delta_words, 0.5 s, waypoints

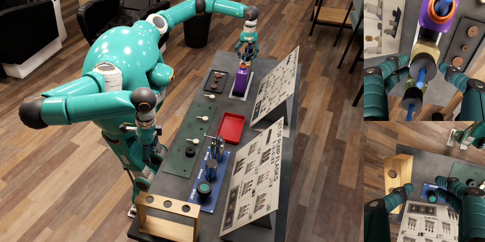R -106 774 658, 0 100 0, 5 0 100, 36, tips 0 -27 145, 12 26 147, -12 26 147. L 348 873 1443, 4 100 -1, -99 4 11, 48, tips 0 33 145, 12 -32 147, -12 -32 147. Base. Camera 1866, 0 69 73, 100 0 0

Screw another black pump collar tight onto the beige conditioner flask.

R right 0 close 1t500500500i500500500m500500500 L right 0 ccw 19 open 1i500499500m500499500 B500500500
